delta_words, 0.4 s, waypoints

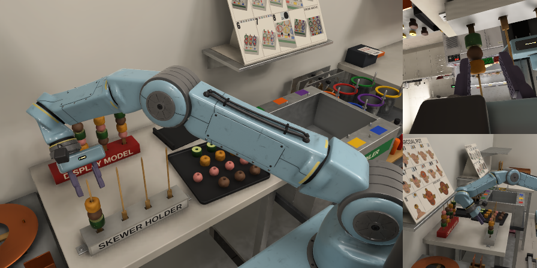R -275 543 549, 38 76 -53, 82 -1 57, 39. Base. Camera 669, 0 57 82, 100 0 0

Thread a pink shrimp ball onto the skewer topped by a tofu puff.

R right 60 down 10 away 50 tipleft 1 B500500500
